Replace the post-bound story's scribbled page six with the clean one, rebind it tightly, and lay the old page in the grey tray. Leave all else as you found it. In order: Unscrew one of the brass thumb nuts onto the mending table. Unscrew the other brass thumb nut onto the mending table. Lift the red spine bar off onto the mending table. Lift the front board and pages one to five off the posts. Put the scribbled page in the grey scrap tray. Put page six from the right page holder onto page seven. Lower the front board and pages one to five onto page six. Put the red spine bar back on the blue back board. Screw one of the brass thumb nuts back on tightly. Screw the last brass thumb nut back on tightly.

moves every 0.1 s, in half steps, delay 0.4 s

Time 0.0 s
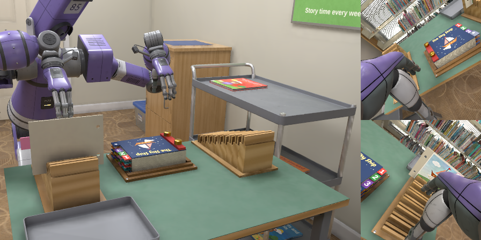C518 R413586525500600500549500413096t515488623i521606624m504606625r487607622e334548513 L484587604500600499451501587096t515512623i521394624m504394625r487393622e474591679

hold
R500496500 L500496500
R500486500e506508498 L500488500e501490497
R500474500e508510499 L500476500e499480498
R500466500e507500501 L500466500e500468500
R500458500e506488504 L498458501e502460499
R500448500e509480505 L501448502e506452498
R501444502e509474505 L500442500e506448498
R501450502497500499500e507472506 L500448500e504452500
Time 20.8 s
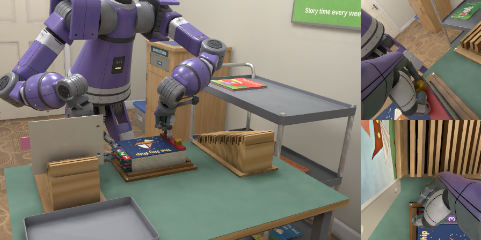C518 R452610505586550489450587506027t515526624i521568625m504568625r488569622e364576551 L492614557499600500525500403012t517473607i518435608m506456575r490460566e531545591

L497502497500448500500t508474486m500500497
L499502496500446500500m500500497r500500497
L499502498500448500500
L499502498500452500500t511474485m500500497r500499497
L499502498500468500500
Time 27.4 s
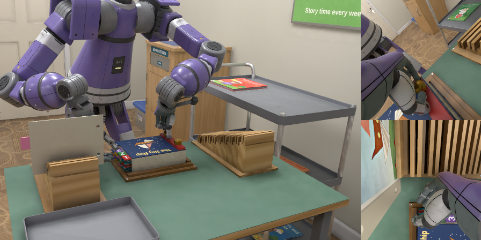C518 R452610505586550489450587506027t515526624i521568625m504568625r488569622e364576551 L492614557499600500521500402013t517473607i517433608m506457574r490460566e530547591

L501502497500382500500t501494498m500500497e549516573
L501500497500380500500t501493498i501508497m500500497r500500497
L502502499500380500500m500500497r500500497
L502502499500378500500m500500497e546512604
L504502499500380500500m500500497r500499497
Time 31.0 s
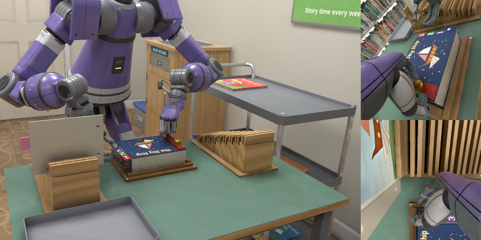C518 R452609505586550489450587506027t515526624i521568625m504568625r488569622e364576551 L492614557500600500539500592018t517477606i517430607m506456567r490459559e538569645

L496496500499622503500
L496498500501622502500
L498498501502620499500
L499498503502620499500
L498498501500624500500e458460407
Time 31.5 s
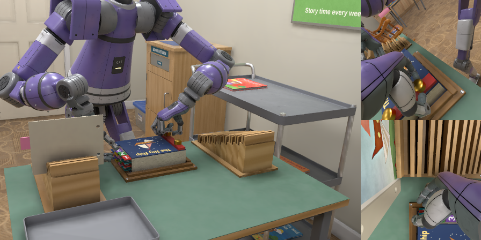C518 R452610505586550489450587506027t515526624i521568625m504568625r488569622e364576551 L492614557500600500599500511018t517476606i517430607m506457573r490460565e543559624

L498498501500620500500e464444415
L502496499502584499500
hold
L501500502502506499500e499494492
hold
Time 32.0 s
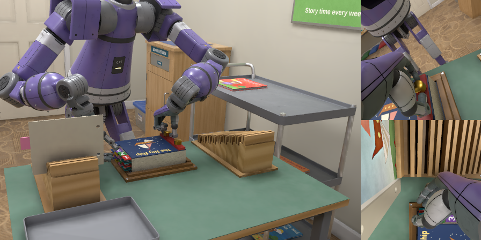C518 R452610505586550489450587506027t515526624i521568625m504568625r488569622e364576551 L492614557499600499564500423018t517476606i517430607m506457574r490460566e533554599

L500500500
Lt500498500i500501500
Lt501495500i501504500
hold
L500500500500498500500i500504500
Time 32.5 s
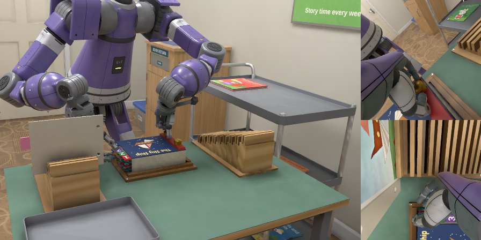C518 R452610505586550489450587506027t515526624i521568625m504568625r488569622e364576551 L492614557499600500520500402018t517476606i517430607m506457574r490460566e530548591

Lt500503500i500504501
L500500500500496500500t500502500i499500500
L500500500500494500500t500499499i501502499m500500499
L499502498497458499500t500495498i501504497m500500497r500500497
L499502498499412498500t500493497i501507497
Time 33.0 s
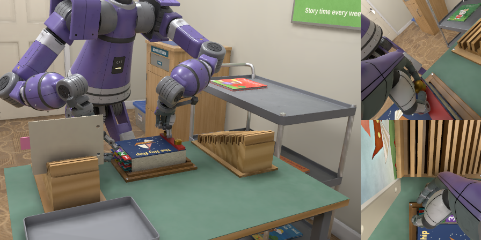C518 R452610505586550489450587506027t515526624i521568625m504568625r488569622e364576551 L492614557499600500521500402012t517472607i518434607m506457574r490460566e530548591

L499500498500388500500t500495498i500506498m500500497r500500497e545518570
L501500497500380500500t501495499m500500497r500500497
L501500497500380500500i501506498m500500497
L502502499500382500500t500494498i501507498m500500497r500500497e543512601
L502502499500378500500i501508497m500500497r500499497
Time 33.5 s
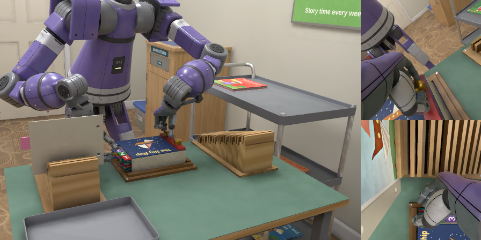C518 R452610505586550489451587506027t515526624i521568625m504568625r488569622e364576551 L492614557500600500551500414011t517472606i518435607m506457572r490460564e533550597

L502504499500380500500m500500497
L502504499500380500500m500500497r500499497e509528602
L500504500499384498500m500500497r500499498e473568599
L501504502499384498500e451582587
L503506501499382498500
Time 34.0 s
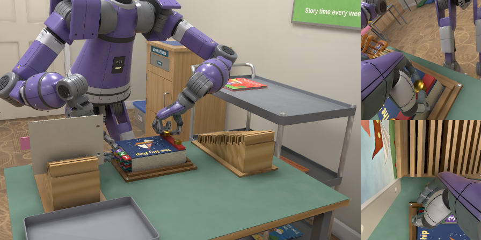C518 R452609505586550489451587506027t515526624i521568625m504568625r488569622e364576551 L492614557500600500600500507010t518472606i518435607m506456567r490460559e545554621

L503506501501384497500t501494497m500498499r500499499
L501504502501382497500
L501504502499380498500
L501504502499380498500
L499504503501378497500
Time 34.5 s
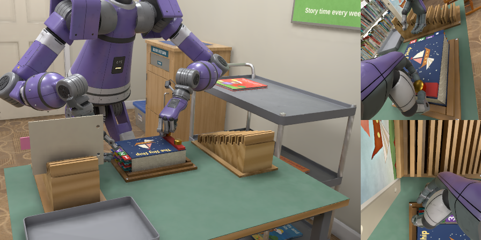C518 R452610505586550489451587506027t515526624i521568625m504568625r488569622e364576551 L492613557499600500539500592010t517472606i518435607m506456563r490458556e538568644

L498504501503380497500
L498502501503412497500e412528447
L499502503
L499502503502492499500
hold
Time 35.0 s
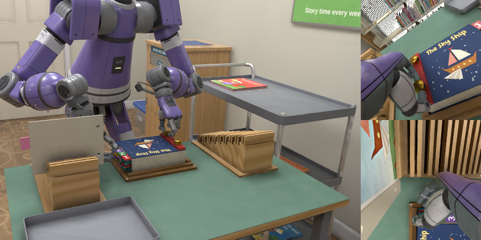C518 R452609505586550489450587506027t515526624i521568625m504568625r488569622e364576551 L493614557498600499436500577011t518472606i518436607m506455563r490457556e511588641

Li501507498
Lt500497499i501503499
L498502501502502499500t500501500i500501500
L500502500500504500500i500499500
L500502500500506500500t500503500i500498500
